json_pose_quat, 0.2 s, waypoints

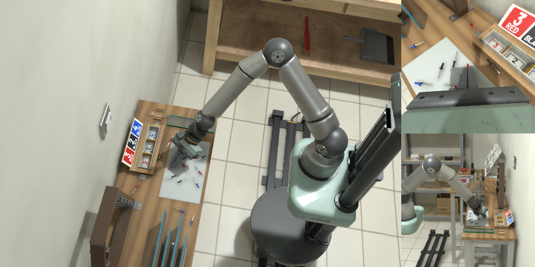R 593 107 20, 41 53 -74, 79 -61 0, 1. Camera 445 942 1659, 4 -52 -86, -98 -17 6
{"arm": {"position": [0.593, 0.107, 0.020], "rotation": [0.158, -0.837, -0.411, -0.326], "gripper": 0.001}}

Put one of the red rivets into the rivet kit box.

{"arm": {"position": [0.596, 0.107, 0.027], "rotation": [0.161, -0.833, -0.418, -0.324], "gripper": 0.000}}
